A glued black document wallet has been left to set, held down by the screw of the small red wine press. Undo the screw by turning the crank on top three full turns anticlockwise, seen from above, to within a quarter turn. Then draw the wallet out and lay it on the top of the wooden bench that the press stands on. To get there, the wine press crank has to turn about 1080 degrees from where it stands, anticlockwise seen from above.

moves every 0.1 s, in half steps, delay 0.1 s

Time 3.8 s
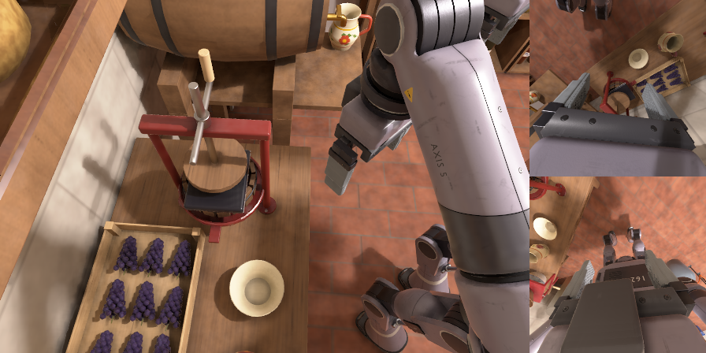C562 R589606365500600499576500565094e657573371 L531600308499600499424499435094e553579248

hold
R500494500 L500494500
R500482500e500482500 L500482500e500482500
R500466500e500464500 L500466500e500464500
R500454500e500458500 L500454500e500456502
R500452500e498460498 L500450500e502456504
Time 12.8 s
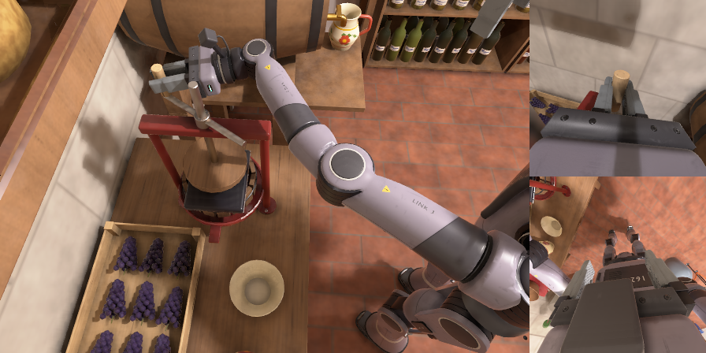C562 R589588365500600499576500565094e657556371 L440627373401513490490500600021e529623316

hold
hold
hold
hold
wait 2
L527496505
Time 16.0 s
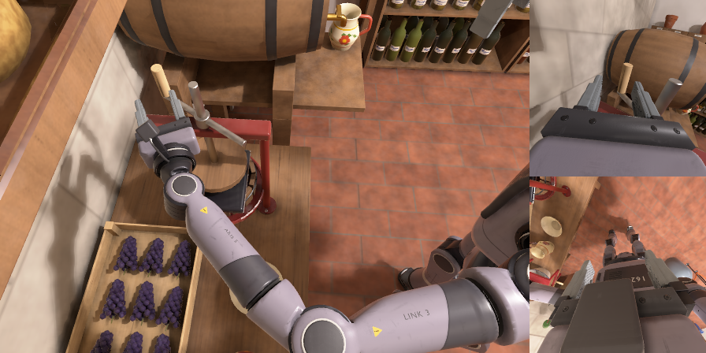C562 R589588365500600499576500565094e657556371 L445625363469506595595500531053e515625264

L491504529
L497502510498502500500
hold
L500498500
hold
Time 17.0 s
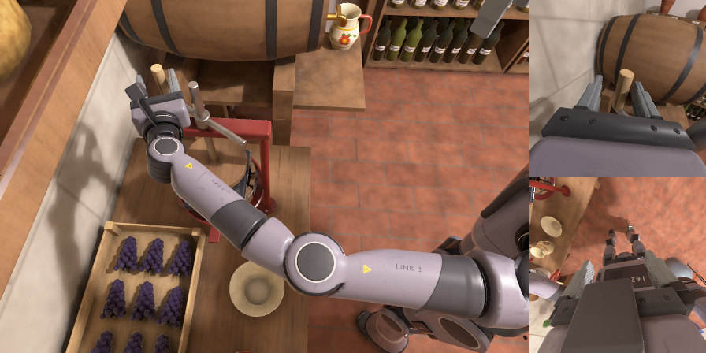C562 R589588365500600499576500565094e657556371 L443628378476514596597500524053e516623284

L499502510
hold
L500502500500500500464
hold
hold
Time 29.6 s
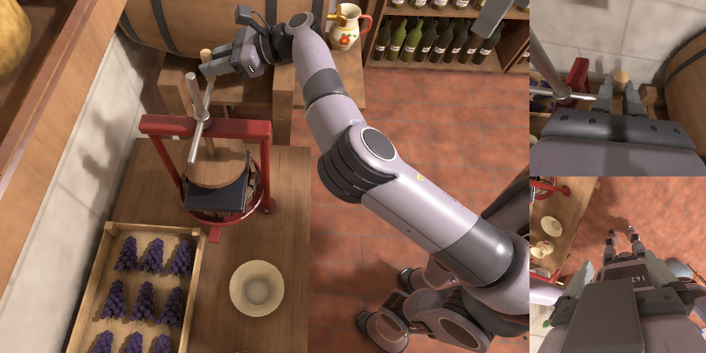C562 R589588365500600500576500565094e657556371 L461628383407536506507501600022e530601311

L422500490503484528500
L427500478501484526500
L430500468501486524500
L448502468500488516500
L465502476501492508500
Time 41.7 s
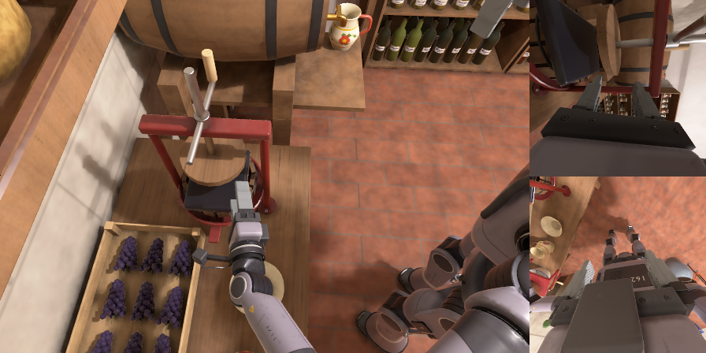C562 R589588365500600499576500565094e657556371 L484671329482514597520403517055e529626226

L511572477520472484500
L511574477521466486500
L510576479519458486500
L504568485513458489500
L500550496507466493500
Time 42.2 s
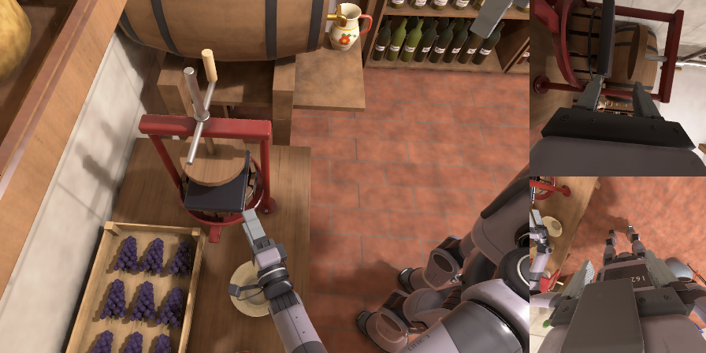C562 R589588365500600499576500565094e657556371 L487691322453501588502400502055e524633236

L496526502504480498500
L498510502
hold
hold
L488498517
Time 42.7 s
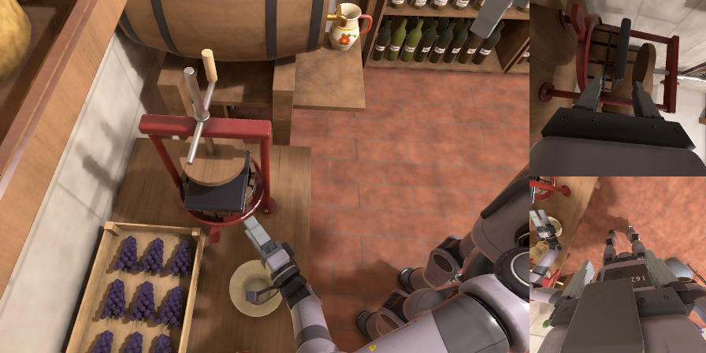C562 R589588365500600499576500565094e657556371 L486696322443500582501400500055e523636239

L476498537
L473500543
L474500541
L476498537
L479500528
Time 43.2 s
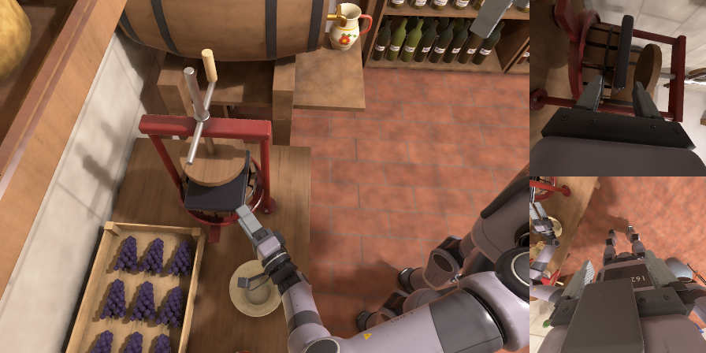C562 R589588365500600499576500565094e657556371 L479696333443499582501400500055e520638246

L488500515500498498500
hold
L500500500500500500500
L500500500500500500460
L500500500500500500460
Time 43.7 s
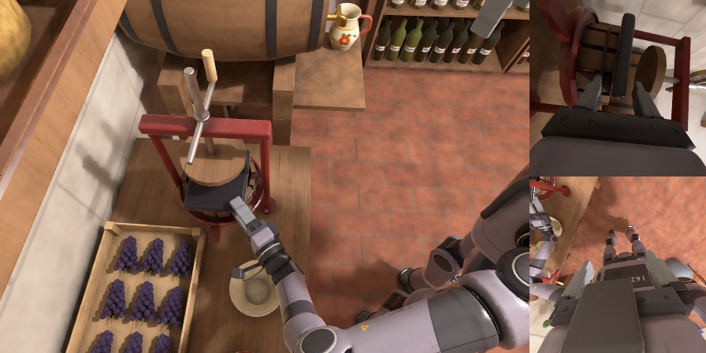C562 R589588365500600499576500565094e657556371 L478696335442500582500400500055e520639248

L500500500500500500460
hold
L502500500500500500460
L502504500498500500476
L502502500
L502492500
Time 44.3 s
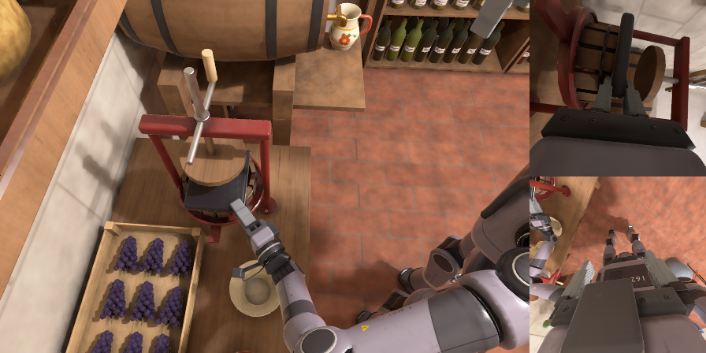C562 R589588365500600499576500565094e657556371 L478695335442500581500400500024e520639248

L502482500
L500480500
L498488500
hold
L500496500504500502500
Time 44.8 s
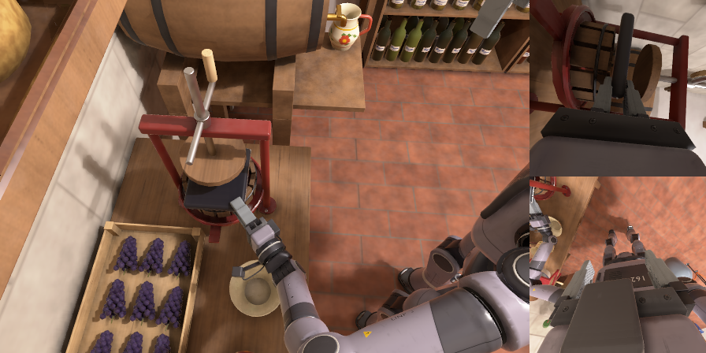C562 R589588365500600499576500565094e657556371 L478693335442501582500400501024e520637246

hold
L500498500
L500498496
L499496472
L500494446
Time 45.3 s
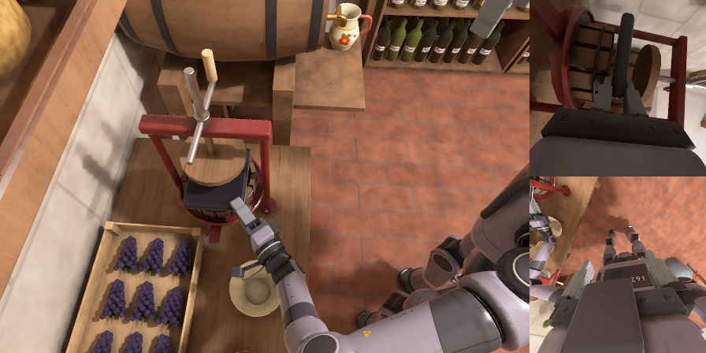C562 R589588366500600499576500565094e657556371 L478693334442500582500400500024e521637244

L508490423
L520488411
L536488411
L550488420
L565492430
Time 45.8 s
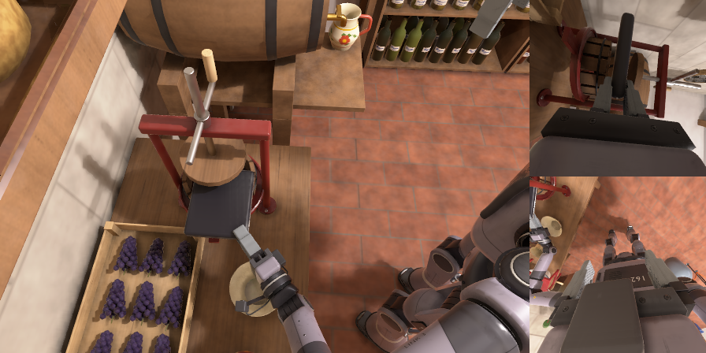C562 R589588365500600499576500565094e657556371 L484690312442500582500400500024e528629228

L578496443
L588502458
L593508472
L595514489502502502500
L595522506
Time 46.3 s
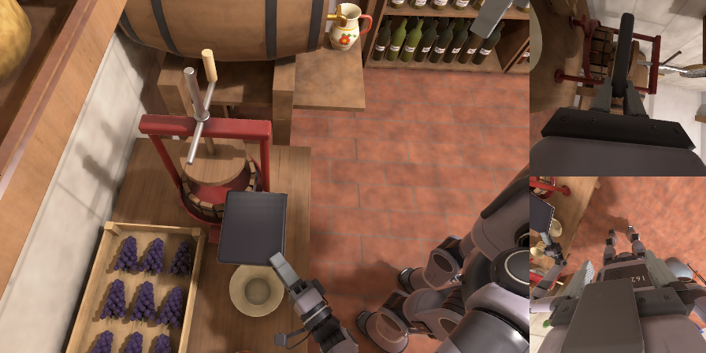C562 R589588365500600499576500565094e657556371 L507691299442500581500400500024e532627223

L593530522
L587534537e481566542
L576538550e486578552
L567542559e489584564
L554542570e494582569
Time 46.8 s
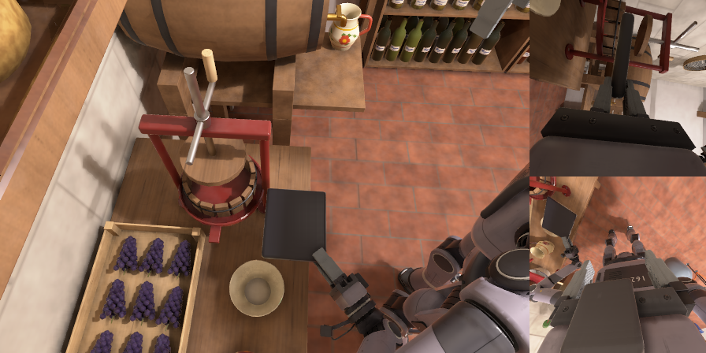C562 R589588365500600499576500565094e657556371 L530700308442500581500400500024e527646237

L545546576e502578570
L533546581
L525546584
L517544585
L511544583
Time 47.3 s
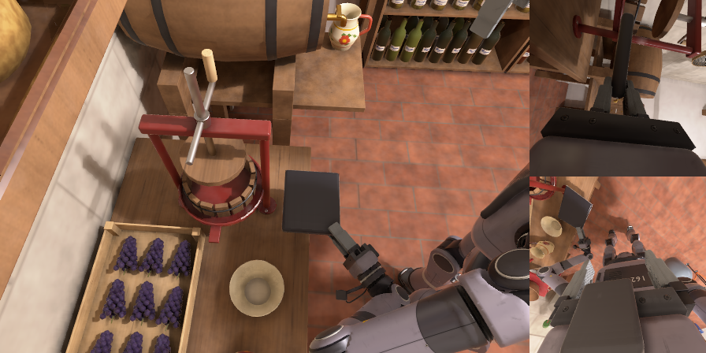C562 R589588365500600499576500565094e657556371 L540715332442500582500400500024e530665256

L503546584e522542570
L499548585e524538570
L493546585e528534567
L489548582
L486548576
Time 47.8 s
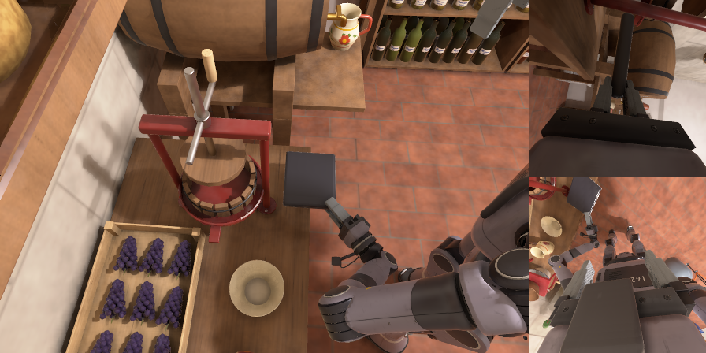C562 R589588365500600499576500565094e657556371 L539727353443500582501400500024e537676275

L487550566
L489546547
L493542529
L497538512
L500530502500498500500
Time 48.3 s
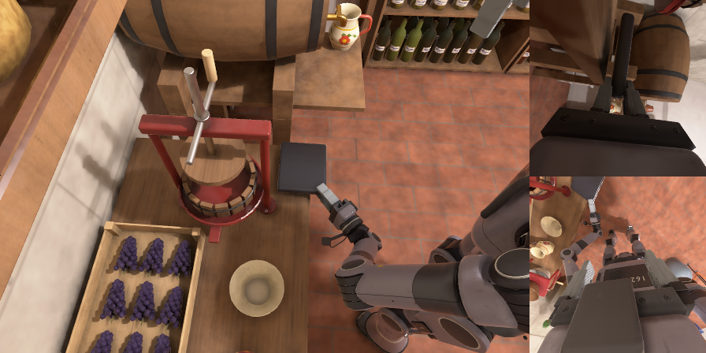C562 R589588365500600499576500565094e657556371 L536740368443499582501400500024e548683286

L500518498
L500508498500500500520
hold
hold
hold
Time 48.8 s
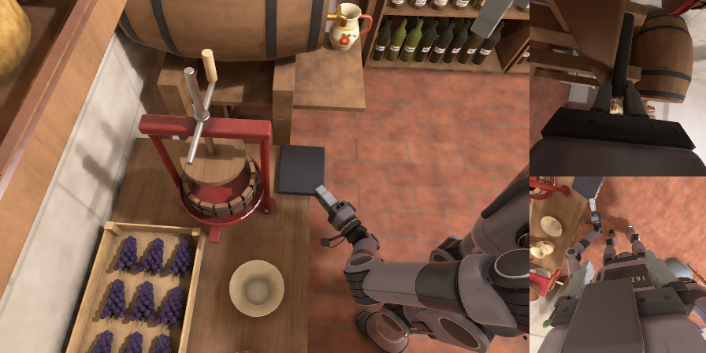C562 R589588365500600499576500565094e657556371 L536743368442499582501400500026e550684287

hold
hold
hold
hold
L523500511e510502515
L545498525500498500500
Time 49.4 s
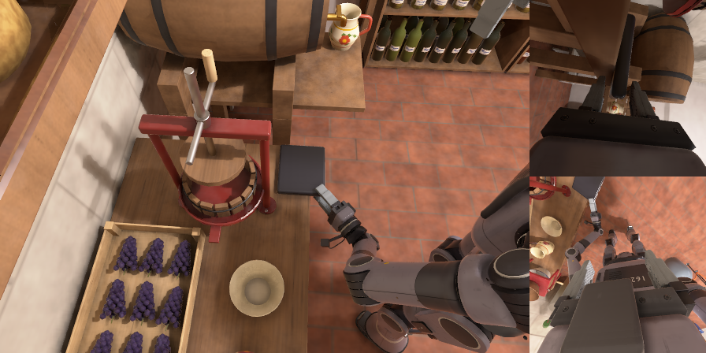C562 R589588365500600499576500565094e657556371 L538744368442500582500400500044e551684288

L553490540
L550484549
L533472563500498500500
L514466569
L486474552
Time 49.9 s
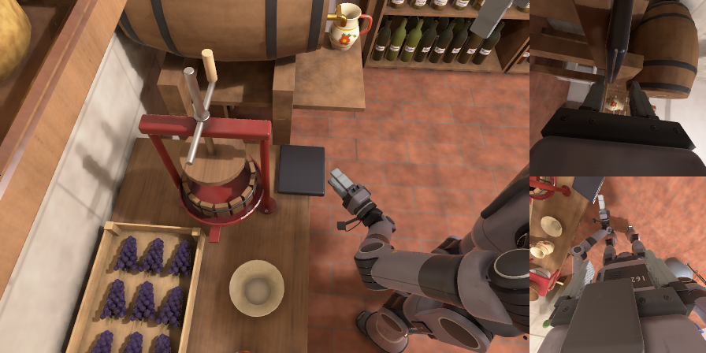C562 R589588365500600499576500565094e657556371 L548738383441500581501400500044e558685297

L463488526e486486518
L451496511500498500500e483486510
L450498506e484490504
L452500503
L452500503
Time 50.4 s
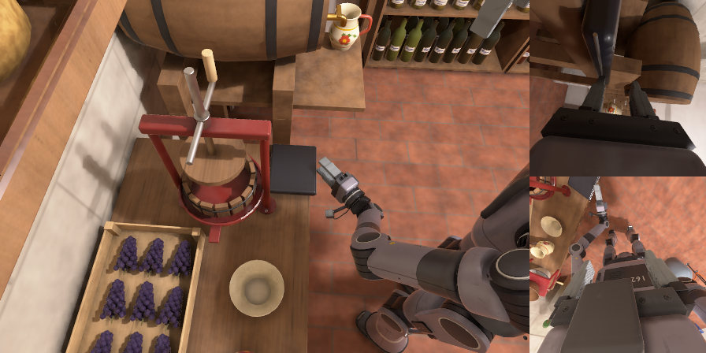C562 R589588365500600499576500565094e657556371 L535736388440500580501400500044e554682299

L454500503
L460500502500498498500
L476500501
hold
hold
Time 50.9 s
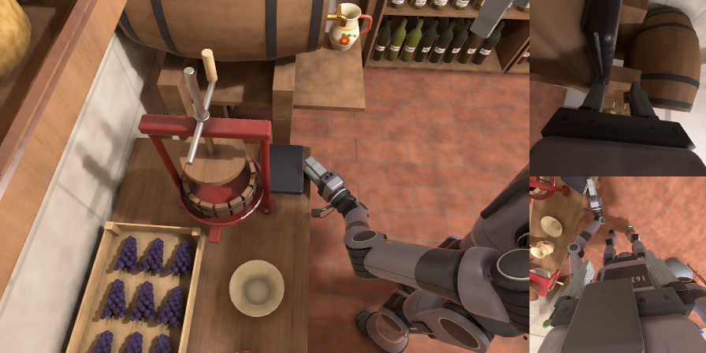C562 R589588365500600499576500565094e657556371 L528736388440500580500400500044e552681299

L527496493
L552488482500500500515
L564468475504502496500e477496474
L563448471507502491539e466490470
L551430470511504489500e460486464
